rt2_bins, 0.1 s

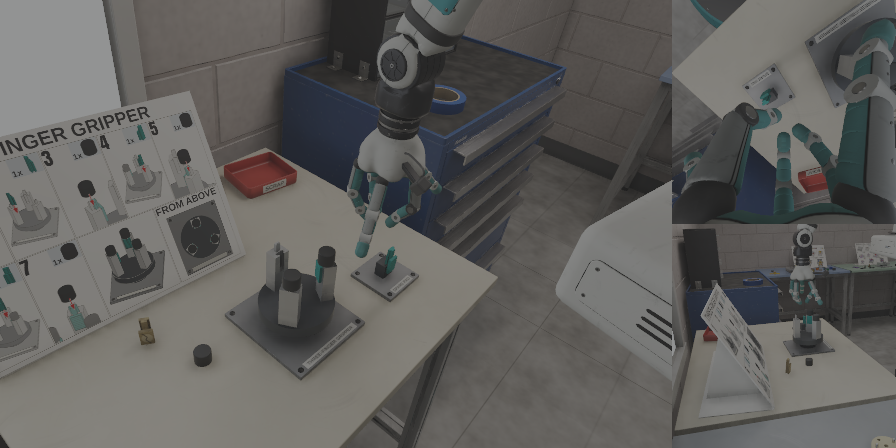R 497 90 151, 0 0 -100, 96 28 1, 21, tips 0 -18 147, 108 -35 133, 11 15 146, -11 15 147, -113 -37 129. Base. Camera 45 566 616, 61 -52 -60, -59 -80 9

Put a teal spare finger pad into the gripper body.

0 127 120 119 128 129 123 220 128 128 128 128 128 128 128 128 128 128 128 128 128 128 128 128 128 128
